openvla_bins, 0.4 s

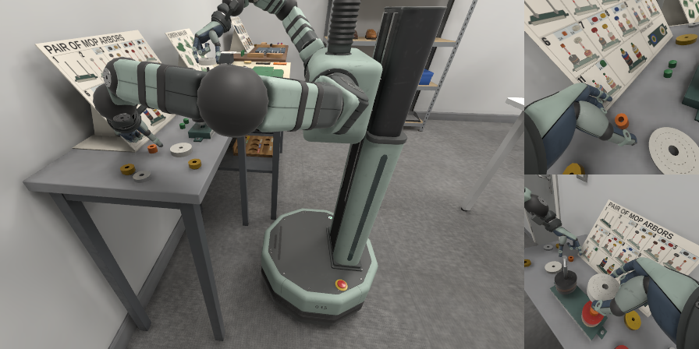R -174 -365 750, 7 99 10, -99 8 -13, 30, tips 14 10 104, 13 68 105, 6 38 53, -9 36 47. L -309 -94 644, 26 47 84, 85 29 -43, 49, tips 13 3 105, 13 -81 106, 5 -36 63, -8 -34 55. Base. Camera 1150, 0 -82 -57

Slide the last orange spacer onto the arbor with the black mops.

127 130 131 128 128 128 50 128 128 128 128 128 128 128 128 128 128 128 128 128 128 128 128 128 128 157 128 128 128 128 128 128 128 128 128 128 128 128 128 128 128
